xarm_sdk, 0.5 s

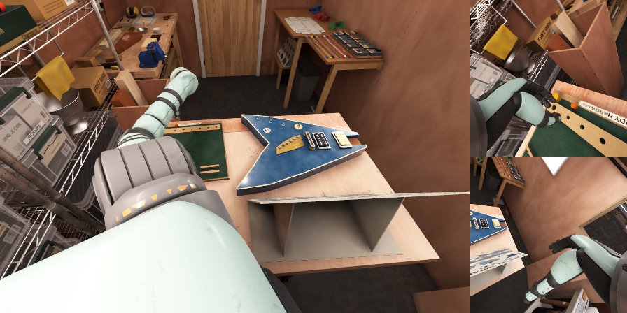R 339 38 574, 0 0 -100, 100 0 0, 81, tips 13 -10 103, 18 89 104, 3 90 105. L 139 784 88, 0 0 -100, 68 -73 0, 19, tips 12 -24 105, 20 -55 105, 5 -55 105. Base. Head 60 49. Camera 31 71 605, 33 57 -75, 87 -50 0
right.set_servo_cartesian([339.2, 38.4, 574.0, -180.0, 0.0, 90.1])
right.set_gripper_position(850)
right.move_thumb(12.6, -10.4, 103.3)
right.move_index(17.8, 89.0, 104.3)
right.move_middle(3.4, 89.6, 105.3)
left.set_servo_cartesian([139.0, 783.9, 87.9, 179.8, 0.0, 42.7])
left.set_gripper_position(201)
left.move_thumb(12.3, -23.5, 104.7)
left.move_index(20.1, -55.1, 105.4)
left.move_middle(5.1, -55.3, 104.8)
base.move(0.0, 0.0, 0.0)
head.move(60.3, 48.7)

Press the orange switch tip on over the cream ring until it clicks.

right.set_servo_cartesian([339.3, 38.3, 573.8, -180.0, 0.0, 90.1])
right.move_thumb(12.6, -10.3, 103.3)
left.set_servo_cartesian([130.4, 790.6, 64.7, 180.1, -0.1, 45.0])
left.set_gripper_position(204)
left.move_thumb(12.4, -23.3, 104.7)
left.move_index(20.1, -55.3, 105.4)
left.move_middle(5.1, -55.4, 104.8)
head.move(60.1, 48.6)
